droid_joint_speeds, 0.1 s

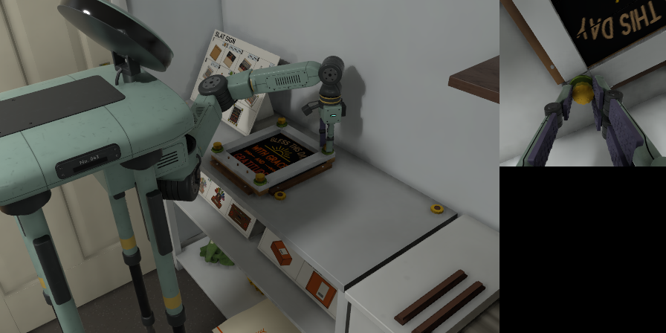R joints -44 102 76 93 76 103 158, 744 -33 66, -1 0 -100, 49 87 -1, 25. Torso joints 571. Base. Camera -186 -972 848, 46 70 -55, 81 -58 -5

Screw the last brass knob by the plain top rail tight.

[-0.01, 0.01, 0.00, 0.03, 0.02, -0.01, 0.01, 0.71, 0.000, 0.000, 0.000, 0.00]
